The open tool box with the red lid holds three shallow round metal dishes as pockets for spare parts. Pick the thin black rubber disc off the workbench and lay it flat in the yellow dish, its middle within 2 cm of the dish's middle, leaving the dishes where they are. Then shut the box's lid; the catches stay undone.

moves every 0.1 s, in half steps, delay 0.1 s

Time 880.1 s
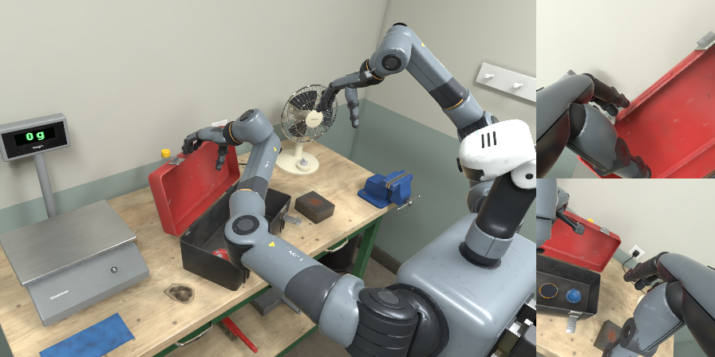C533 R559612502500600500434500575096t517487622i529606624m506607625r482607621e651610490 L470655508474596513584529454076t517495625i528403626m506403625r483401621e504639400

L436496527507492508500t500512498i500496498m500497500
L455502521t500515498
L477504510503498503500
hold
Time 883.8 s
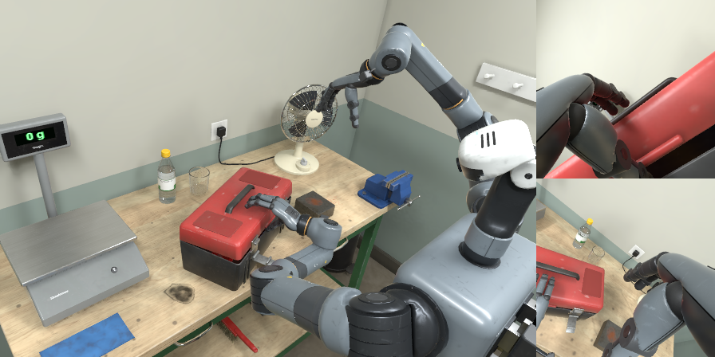C533 R559612503500600500434500575096t517487622i529606624m506607625r482607621e651610490 L516699499429561534555579474088t517505624i528402625m506401625r483401621e519671399

L509522495
L515518493499500498500t500501499
L525502489498500494500t500500499
L538486483494500490500t500502499e497496500
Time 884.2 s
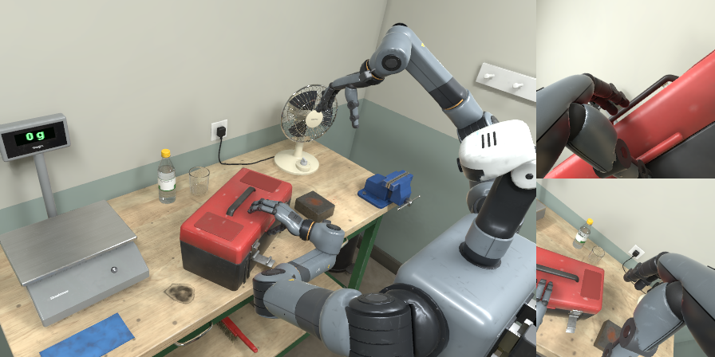C533 R559612503500600500434500575096t517487622i529606624m506607625r482607621e651610490 L519703498429562534556578473085t517503624i528402625m506401625r483401621e521673399

L538462480493500485500
L531440484491500481500t500502500
L519428491490500479500
L506426498490500479500e482468510
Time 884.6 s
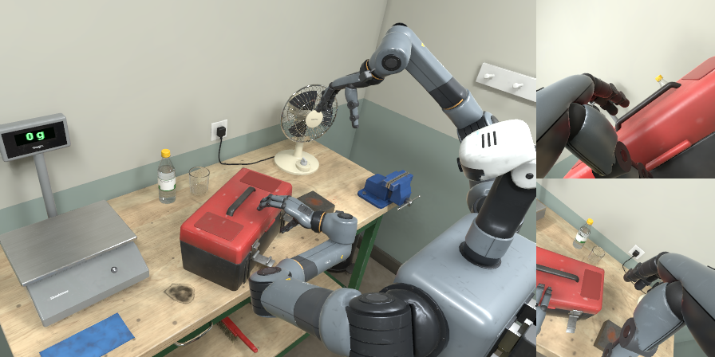C533 R559612502500600500434500575096t517487622i529606624m506607625r482607621e651610490 L526694494438572530565569469088t517505623i528402625m506401625r483401621e519672399

L500438500490498482500e484466512
L500456500494498487500e492478509
L501476502496500493500
R502498499
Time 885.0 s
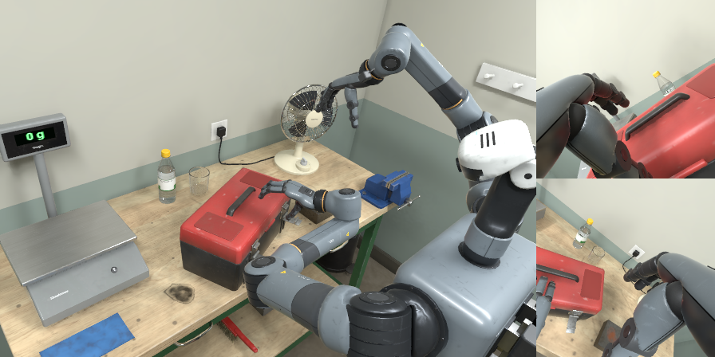C533 R559612503500600500434500575096t517487622i529606624m506607625r482607621e651610490 L527682494447581526573559466088t517505624i528402625m506401625r483401621e516667400

hold
hold
hold
hold
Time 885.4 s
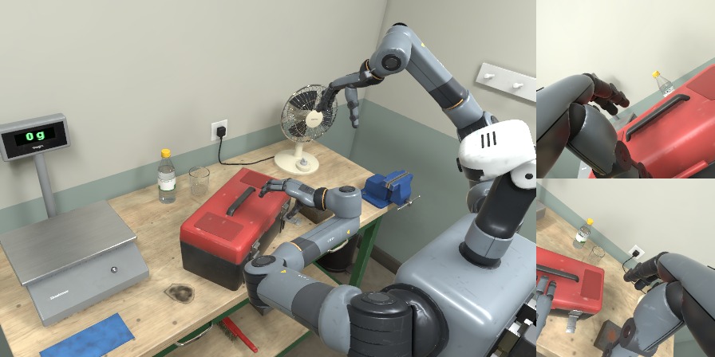C533 R559612503500600500434500575096t517487622i529606624m506607625r482607621e651610490 L527682494447581525573559465088t517505624i528402625m506401625r483401621e516666401

hold
hold
hold
hold
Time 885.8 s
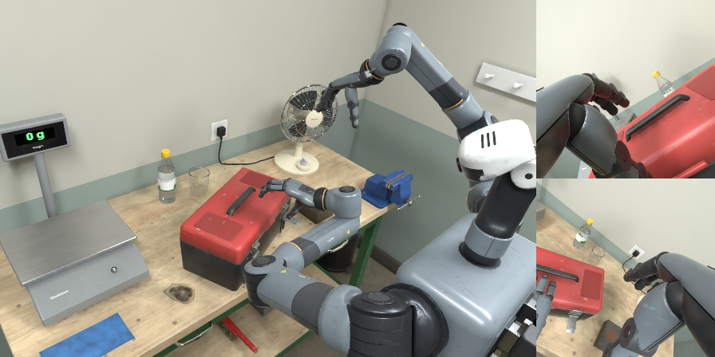C533 R559612503500600500434500575096t517487622i529606624m506607625r482607621e651610490 L527682494447581525573559465088t517505624i528402625m506401625r483401621e516666401

done
